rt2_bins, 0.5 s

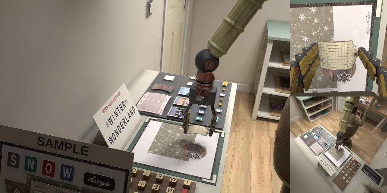R 504 184 61, -1 -1 -100, -100 0 1, 80. Base. Camera 415 1258 729, 24 -86 -45, -96 -29 4

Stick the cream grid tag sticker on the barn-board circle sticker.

0 122 155 98 127 127 128 84 128 128 128
